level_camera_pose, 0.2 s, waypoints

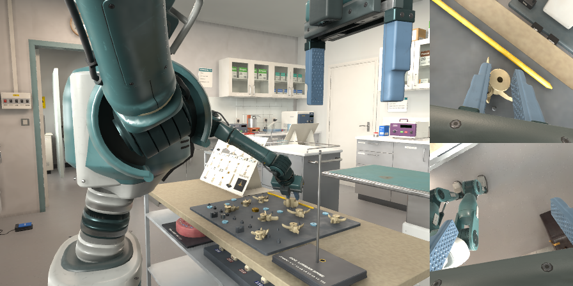R 156 -22 354, 0 100 0, 31 0 -95, 110. L 307 330 1161, 38 70 60, 85 0 -53, 25. Base. Camera 1233, 0 10 100, 100 1 0
R539495339500600500531500405110 L577583540538570560585500447025 B500500500

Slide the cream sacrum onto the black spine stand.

R539494339 L577579540537571560585500447023
